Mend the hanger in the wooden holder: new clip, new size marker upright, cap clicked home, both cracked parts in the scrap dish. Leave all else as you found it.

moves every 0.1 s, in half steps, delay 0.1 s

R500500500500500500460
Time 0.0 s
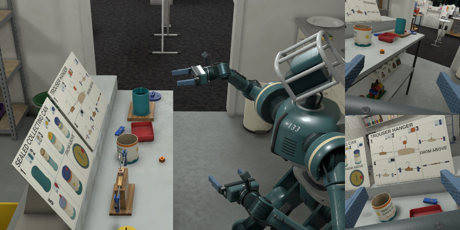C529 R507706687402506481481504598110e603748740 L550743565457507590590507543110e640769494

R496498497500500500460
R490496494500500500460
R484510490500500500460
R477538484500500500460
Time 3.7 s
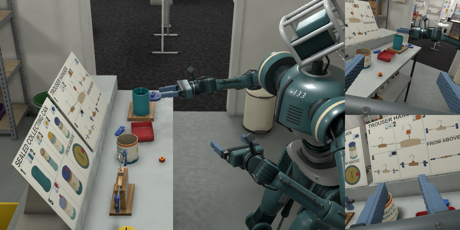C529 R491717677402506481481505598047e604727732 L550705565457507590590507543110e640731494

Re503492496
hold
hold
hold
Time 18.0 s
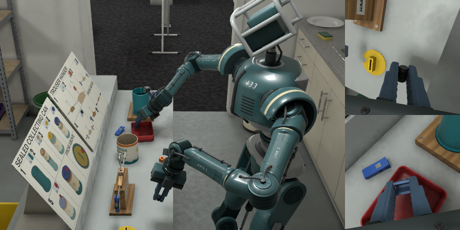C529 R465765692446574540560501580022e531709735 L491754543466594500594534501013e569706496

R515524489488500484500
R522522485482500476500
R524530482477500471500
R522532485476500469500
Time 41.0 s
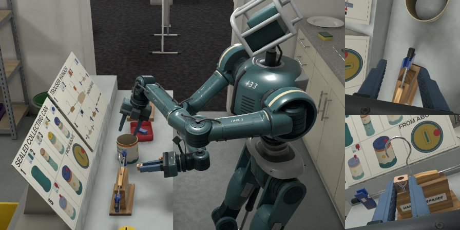C529 R478740573402519493498524597019e516731650 L460728611465594499594535501047e524691552

R534514608450500455500
R526514623448504452500
R519514628449510449500
R511516630453514449500
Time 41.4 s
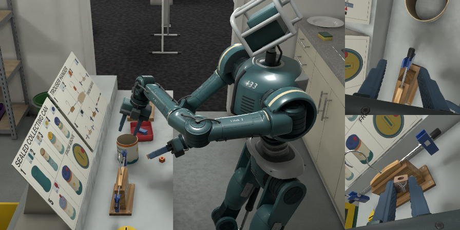C529 R485743601415550482517559579019e518739677 L460728611465594499594535501047e524691552

R507518630455516448500e538506644 L500500500503500501500
R500518631459518447500 L499500503511502510500
R499518631463520447500 L499502507526502521500
R496520631465524446500 L503504512547504533500
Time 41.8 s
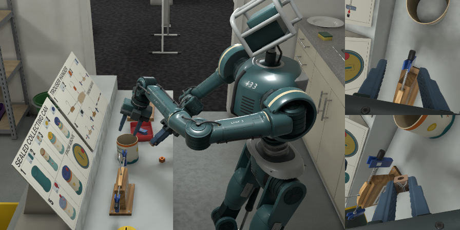C529 R485747625433570474546566559019e528737708 L460728611458591508591541504047e526695547

R492520628469526444500 L512506516563506543500e552584395
R489520625473528444500 L523510520572508548500
R485522627477530442500 L531512523578510547500
R479526623480534441500 L540516523580510542500
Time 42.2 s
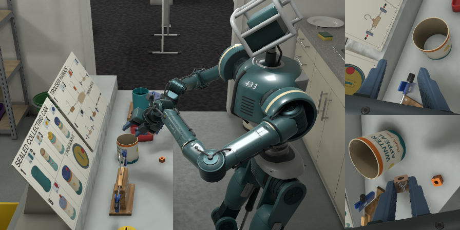C529 R483751652460586469580549533019e540722733 L464730615435558549574562525047e540716527

R474528617482534440500 L550518521579512535500
R471532598486532442500e504478513 L557524522576514530500
R470534576491530449500e486508489 L562530519571514524500e600586505
R472534549496524460500 L570544517569512514500
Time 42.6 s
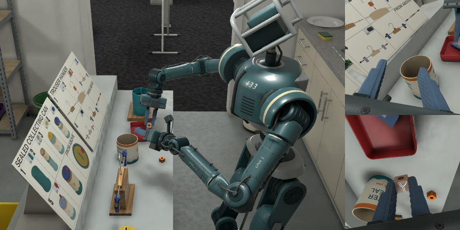C529 R476758675492593465599510505019e542716738 L477736620435503576565553554047e563739524

R476530525500516471500 L576558515564508500500
R486518509502508486500 L585578519550506480500
L584590527536502463500
L565588529517494452500
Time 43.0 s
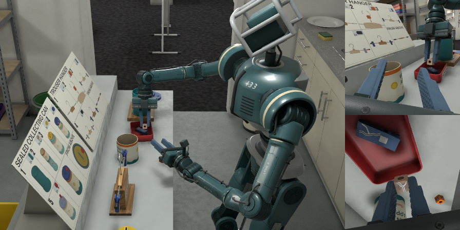C529 R473762677499594466600501500019e538719734 L492751624436488576572525565047e575746525

R500498500500500500500 L542576528502488448500
L522566523493486452500e627570621
R500500500 L505556515488486461500e602548631
L495540507490488474500e561526599
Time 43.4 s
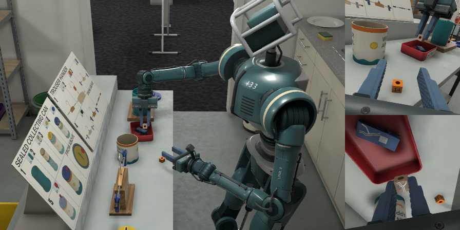C529 R474761677499594466600501500019e538719734 L498765629429512570570502571047e599759546

L496518502494494487500e525510548
hold
hold
L499502503500500500487
